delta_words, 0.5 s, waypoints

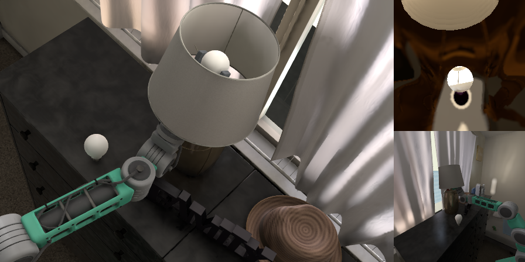R 169 870 639, 35 -83 43, -64 12 76, 58. Camera 1271, 14 87 48, 99 -16 0

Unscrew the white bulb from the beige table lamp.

R right 2 down 1 near 1 ccw 24 close 2
